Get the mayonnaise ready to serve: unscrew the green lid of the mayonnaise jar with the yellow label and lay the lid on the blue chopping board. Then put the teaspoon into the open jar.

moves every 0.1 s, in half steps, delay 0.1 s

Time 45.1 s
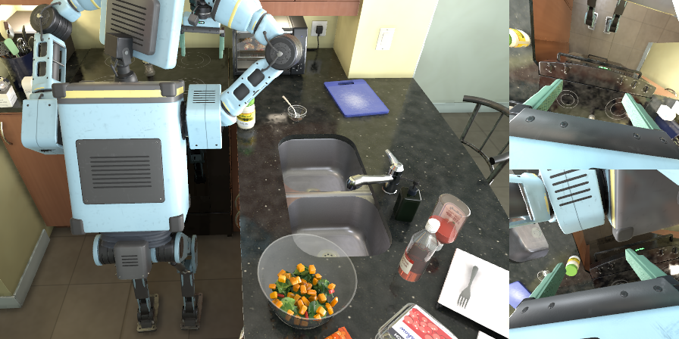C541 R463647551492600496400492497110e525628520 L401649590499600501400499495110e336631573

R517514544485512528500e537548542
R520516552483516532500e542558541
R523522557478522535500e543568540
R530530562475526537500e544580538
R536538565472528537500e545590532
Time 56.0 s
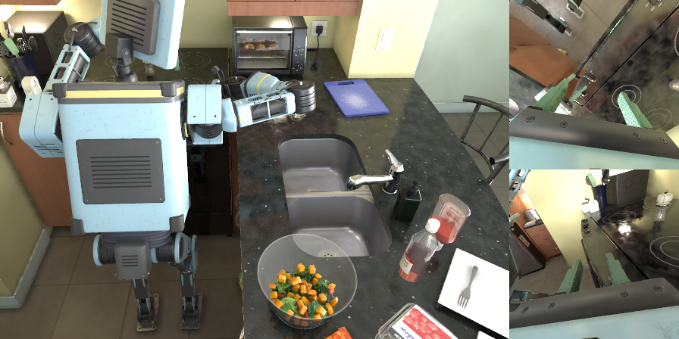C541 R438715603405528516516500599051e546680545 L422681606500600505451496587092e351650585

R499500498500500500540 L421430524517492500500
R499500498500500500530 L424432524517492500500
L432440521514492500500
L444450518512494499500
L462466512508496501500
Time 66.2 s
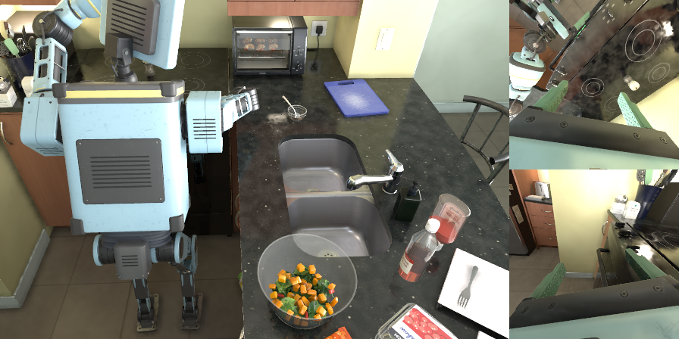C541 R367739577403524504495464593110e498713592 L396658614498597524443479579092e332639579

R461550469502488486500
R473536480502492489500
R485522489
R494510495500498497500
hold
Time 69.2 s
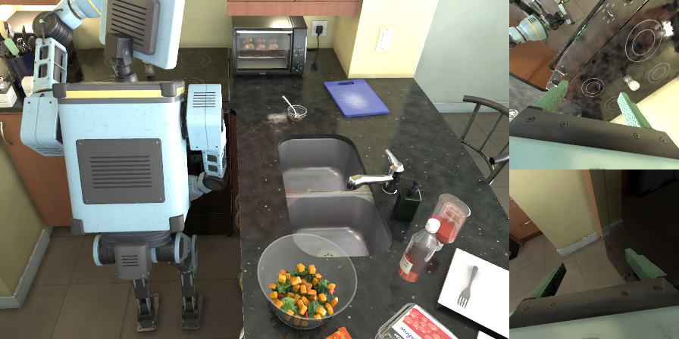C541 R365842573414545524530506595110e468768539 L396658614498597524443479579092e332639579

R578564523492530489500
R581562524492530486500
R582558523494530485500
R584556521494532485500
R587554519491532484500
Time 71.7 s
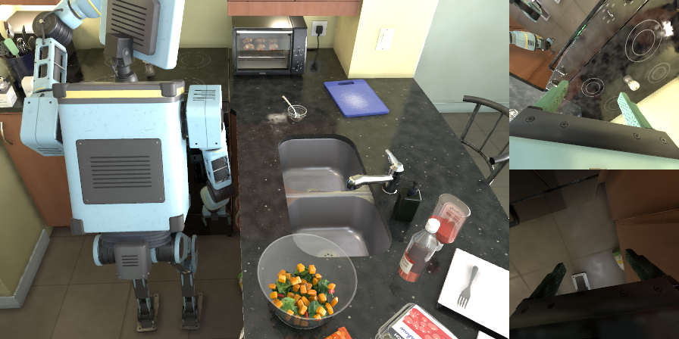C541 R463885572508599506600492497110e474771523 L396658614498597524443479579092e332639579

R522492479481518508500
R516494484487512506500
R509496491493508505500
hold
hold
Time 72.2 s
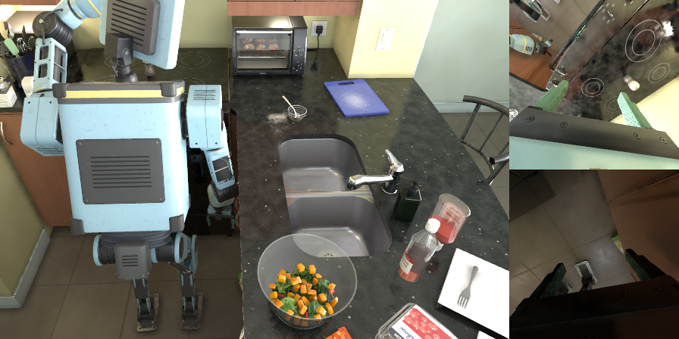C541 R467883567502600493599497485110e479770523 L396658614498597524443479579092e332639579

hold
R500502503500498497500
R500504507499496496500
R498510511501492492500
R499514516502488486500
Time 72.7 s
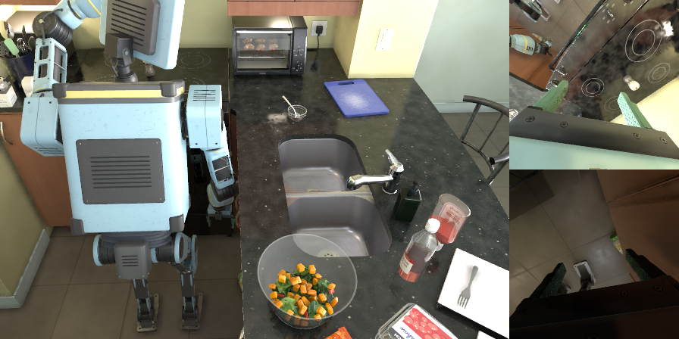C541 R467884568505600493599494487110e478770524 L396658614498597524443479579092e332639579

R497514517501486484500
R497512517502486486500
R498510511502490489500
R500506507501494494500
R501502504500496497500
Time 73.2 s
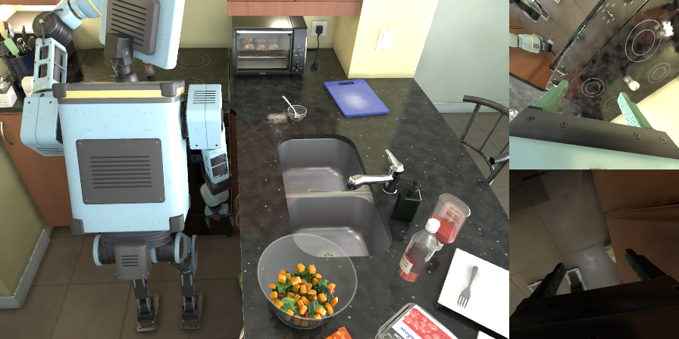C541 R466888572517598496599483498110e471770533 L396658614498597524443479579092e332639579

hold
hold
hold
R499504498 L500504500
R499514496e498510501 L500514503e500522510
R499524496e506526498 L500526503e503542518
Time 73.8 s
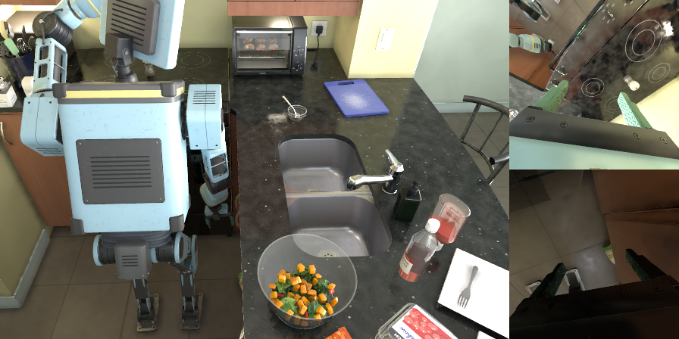C541 R466888572518598496598482499110e470769534 L396658614498597524443479579092e332639579

R501536494497500500500e512538496 L500538503e504554519
R502542499e510544503 L500542500499500498500e503556518
R500552497e499542513 L500550500e499558516
R500552500e496540518 L500552500e496552512
R500546503e500540510 L500546500e499544508
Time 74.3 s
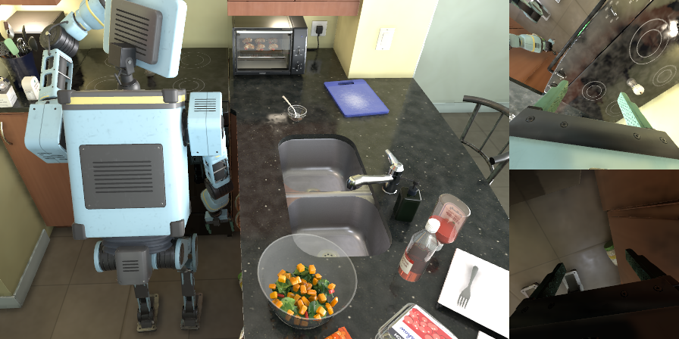C541 R466898570518598495598482499110e471779536 L396669615499597523443480580092e332653584

R501540502e506540501 L500540500e499540506
R500540500e504540502 L500540500e499538506
R500542500e500538507 L500540500e499538506
R500540503e503538505 L500538500e499538506
R500540503e505540504 L500540500e499538506
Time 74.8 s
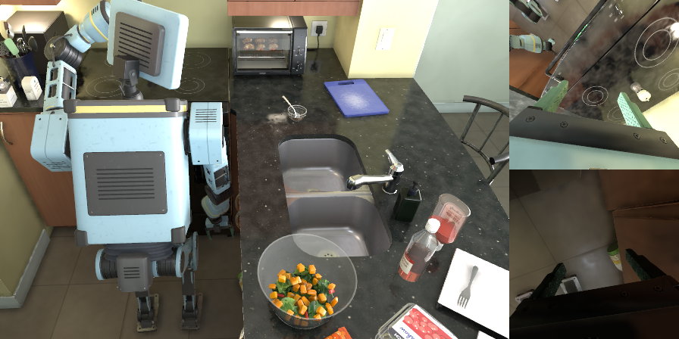C541 R466910570518598495598482499110e471789538 L396681615499597523443480579092e332665586

R501542502e502540503 L500542500e497540507
R500542500e502540503 L500542500e499540508
R498540501e504540502 L500540500e500540507
R500542503e503540505 L500542500e499540508
R498544501e503542505 L499542498e499540508
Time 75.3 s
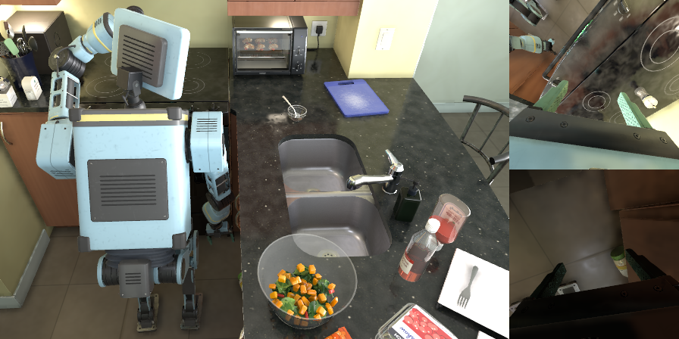C541 R466922571518598495598482499110e472800539 L396692615499597523443480579092e331676588

R501546502e503542505 L499544498e499540508
R500542503e508544501 L502542499e499540508
R500538503e517544496 L502538499e500538507
R501530502e528544485 L500528497501500502500e503534505
R501518502503500500500e525530490 L500516497e502522503
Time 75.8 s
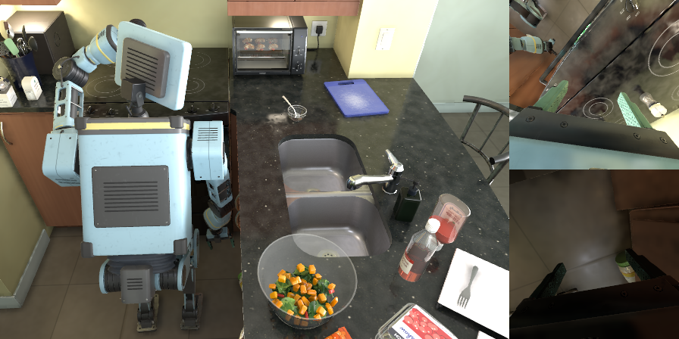C541 R466933571518598495598482499110e474812540 L396703615499597523443480579092e330687590

R500508503e512510499 Le500506500
Re501500504 L499500498
R500500500
hold
hold
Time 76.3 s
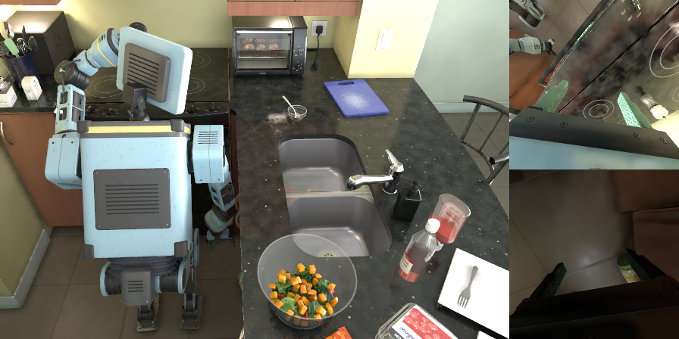C541 R466935572518598496598482499110e477816539 L396705614498597524443479579092e331689590

hold
R500502500
hold
hold
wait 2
Re489502491
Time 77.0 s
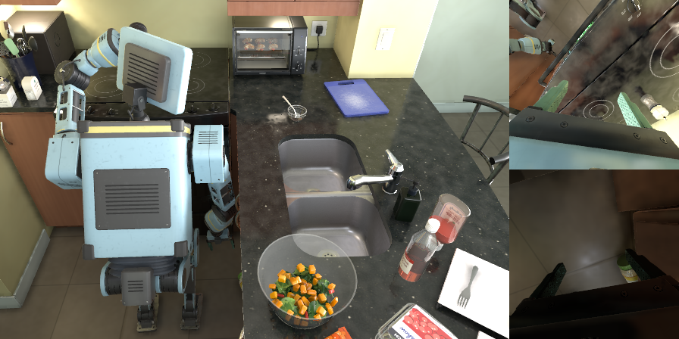C541 R466935572518598496598482499110e477816539 L396705614498597524443479579092e331689590

R498500501e480504485
Re478504483
Re480504485
Re479502488
R500500500e477502489
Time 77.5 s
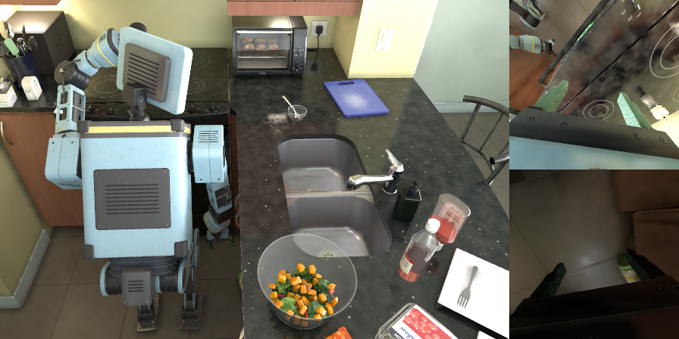C541 R466935572518598496598482499110e473817536 L396705614498597524443480579092e331689590

Re476502490
Re477502492
hold
hold
hold
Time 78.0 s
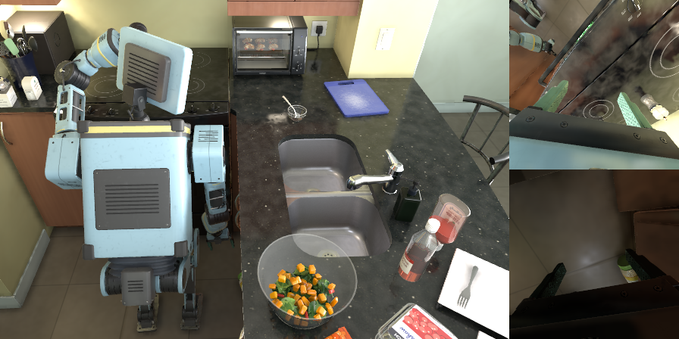C541 R466935572518598496598482499110e468817533 L396705614498597524443480579092e331689590

R500504500 L500504500
R500514497e506514501 L501516502e498516504
R501532494498500501500e517532500 L500536507e498536511
R501548494e523544508 L500560514497500500500e497556517
R499556498e518546522 L498576521493500500500e495566523
R500550500e516544516 L498574521493500500500e497566524
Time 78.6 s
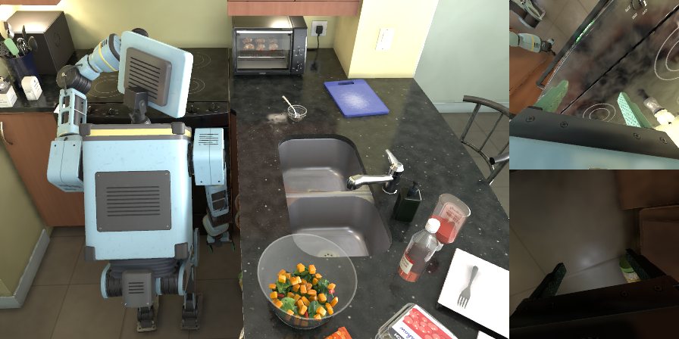C541 R466942571517598495598483499110e470823535 L396713616499597523443480579092e330696592

R500542500e518544504 L498564518494500499500e498560521
R501536502e522544499 L500556514496500498500e498554518
R500536503e523544501 L500554514494500499500e500554517
R500532503e530544498 L499548513e502550516
R498518504e537534496 L500530510e503536510
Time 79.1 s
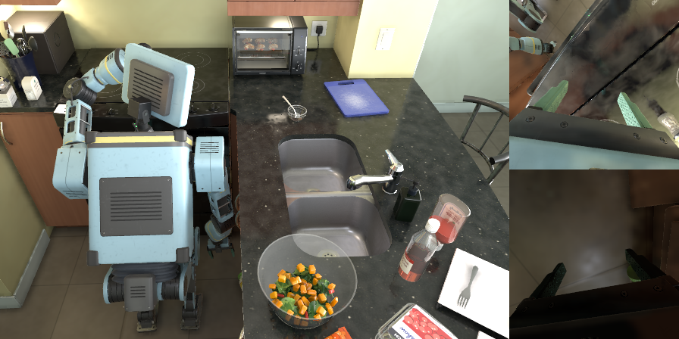C541 R466954571517598495598483499110e475834537 L396731621499598517442485580092e330713598

Re524514500 L500510503
R502500503502500499500
hold
R500502500498500501500 L502502503
L502502503
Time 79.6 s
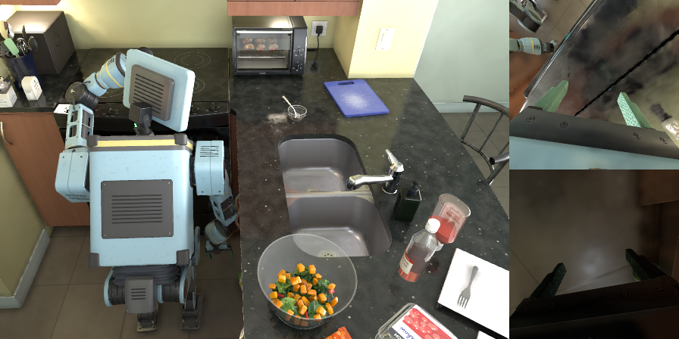C541 R464956571517598496599483499110e479839536 L396734621499599517443486581092e330717599

hold
hold
hold
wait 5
R510504503503502498466
R518510504505506497500
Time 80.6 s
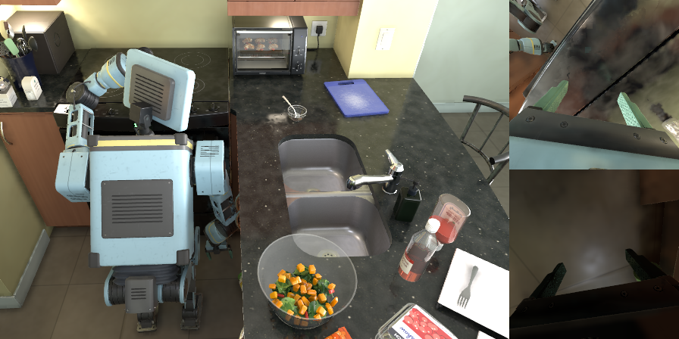C541 R464956571516599495599484499110e479839537 L396734622499599517443486581092e330717599

R529518506507512493500
R536522509507516490500
R542524507508516487500
R543522499505516487500
R536508475492510486500
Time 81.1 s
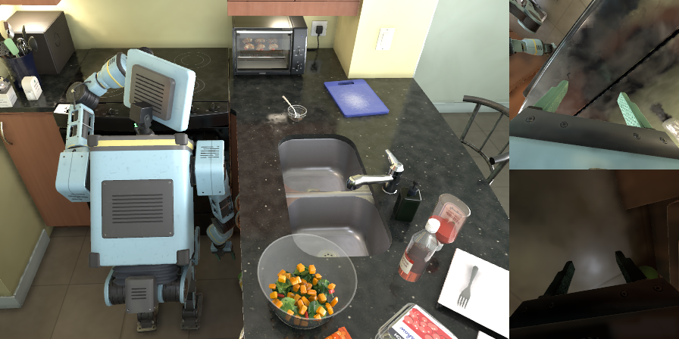C541 R473961572524597498596476486076e475839541 L396734622499599517443486581092e330717599

R528494453479504488500
R522486441473498490500
R519484437471498491500
R518482436470498489500
R519482440470498489500
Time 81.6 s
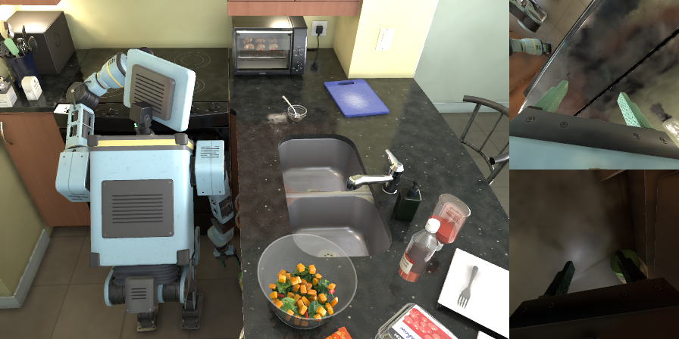C541 R479959559534592479592463490076e475839541 L396734622499599517443486581092e330717599

R517482444471498491500
R514484451475498493500
R509488464484498494500
R507494478489498495500
R503498490
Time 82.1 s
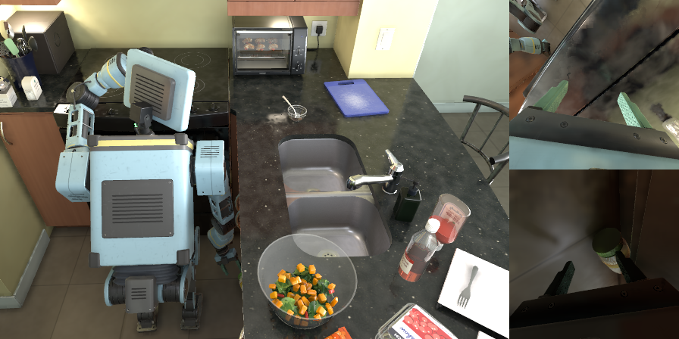C541 R483955546541583462590456501076e475839539 L396734622499599517443486581092e330717599

hold
hold
hold
R500500500500502503500
R499502498497502507500
R501504494497502507500
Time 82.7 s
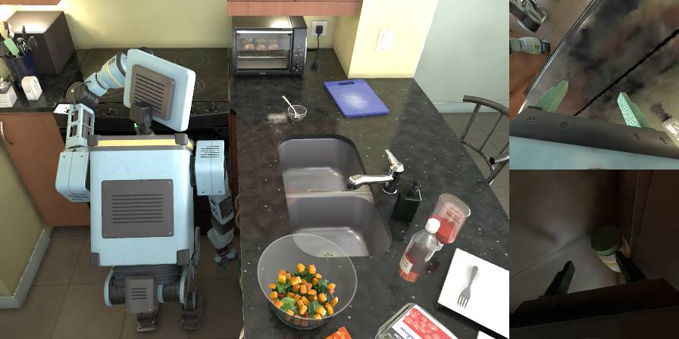C541 R483955545540582460590456501076e475839540 L396734622499599517443486581092e330717599

R502504496
R502504496
R502504499
R502504499
R500504500
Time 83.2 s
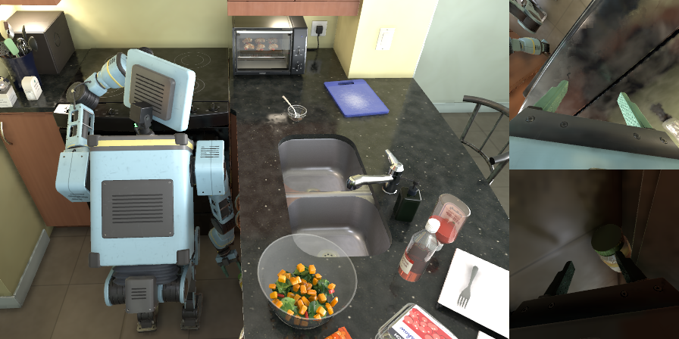C541 R484956544538583459591459501076e475839540 L396734622499599517443486581092e330717599

R498504501
R500504500
R500504500
R503504500e493502505
R501504502e495502506
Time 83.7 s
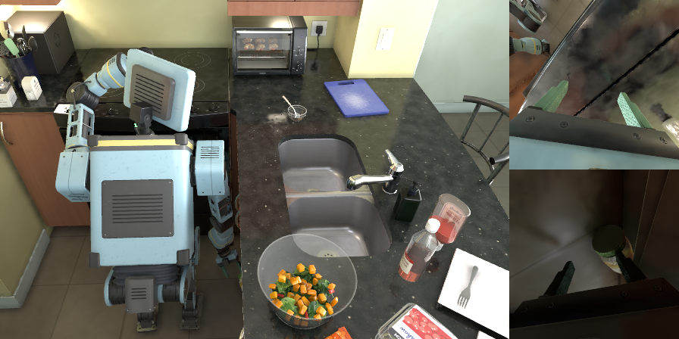C541 R484957544538583459591459501076e473839542 L396735622499599517443486581092e330717599

R500504500e495502506
R500504500
R500500500
hold
hold
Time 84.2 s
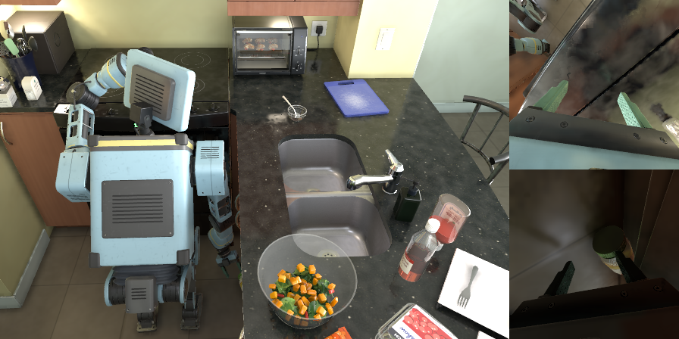C541 R484957544539583459591458501076e472839543 L396735622499599517443486581092e330717599

hold
hold
hold
R499502498
hold
R498502497
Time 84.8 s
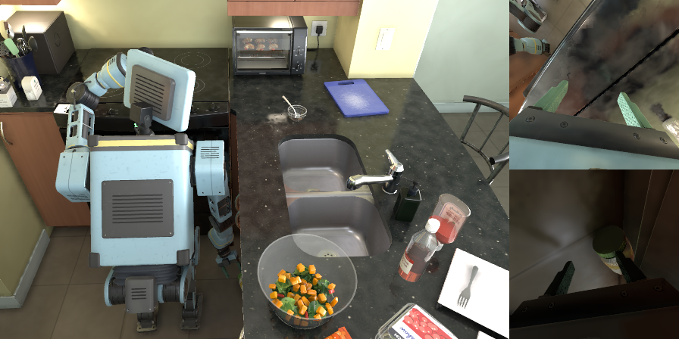C541 R484957544539583459591458501076e472839543 L396734622499599517443486581092e330717599

R496502498
R490502497500502503500
R488502496499506506500
R485502496499508508500
R485504496499508508500
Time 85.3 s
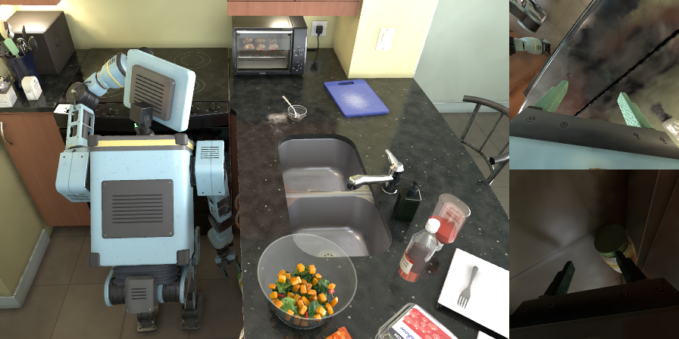C541 R482958544536583458592460499076e472839543 L396735622499599517443486581092e330717599

R484504494499506508500
R484504494499506508500
R487502495500506507500
R488502496500506507500
R490504497499506506500
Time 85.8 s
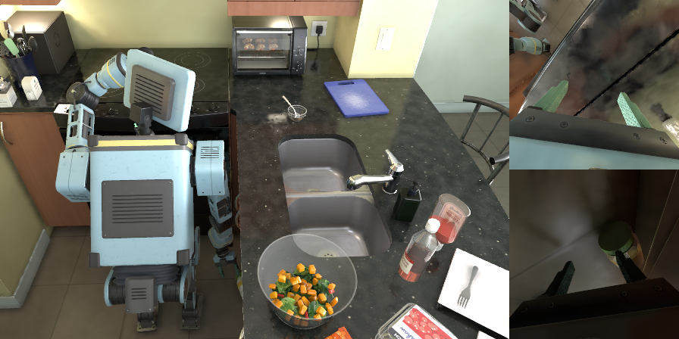C541 R478958543528585455594466494076e472839542 L396734622499599517443486581092e330717599

R493502497
R495496496
R498488497
R507484500502496499500
R516484501503492493500
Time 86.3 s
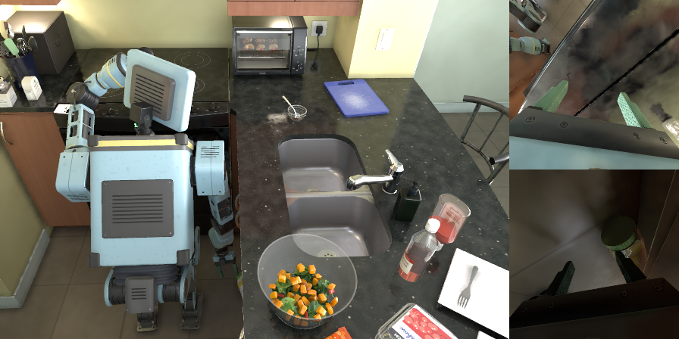C541 R477956543526585454594467492076e474840539 L396735622499599517443486581092e330717599

R523492505502488489500
R527500508501486487500
R522504507500490490500
R514502502500494493500
R506502501500496497500
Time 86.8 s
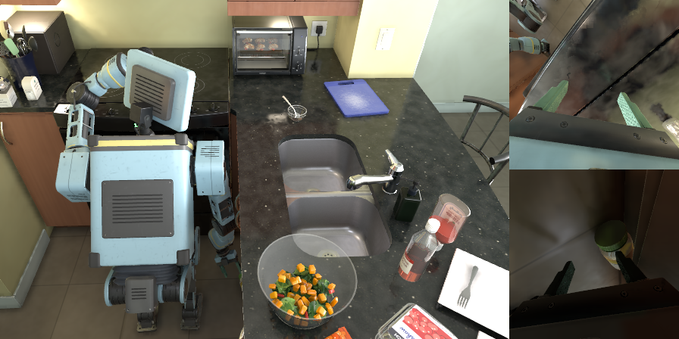C541 R483955544538583458591459501076e476839538 L396735622499599517443486581092e330717599

hold
R500500500
hold
hold
hold
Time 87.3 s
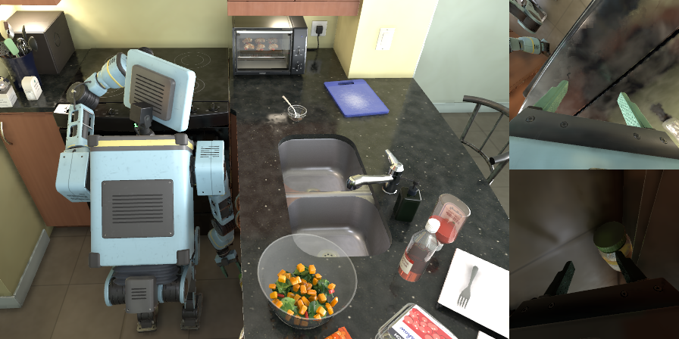C541 R483955544539583459591458502076e475839538 L396734622499599517443486581092e330717599

R503502500502496499500
R507504500503490498500
R509506499505486497500
R509506499503490498500
R504506499
